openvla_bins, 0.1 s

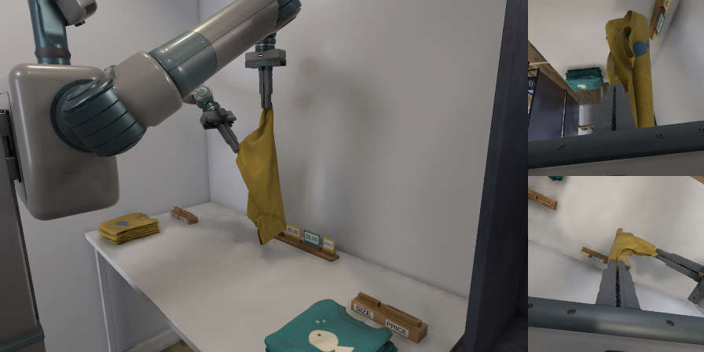R 7 -235 1115, 2 98 22, -84 -10 54, 3. L -97 -99 1217, 52 79 -33, 70 -17 69, 2. Base. Camera 582, -2 -97 -22

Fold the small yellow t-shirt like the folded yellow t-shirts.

133 131 124 128 115 125 1 129 123 129 133 128 133 6 128 128 128
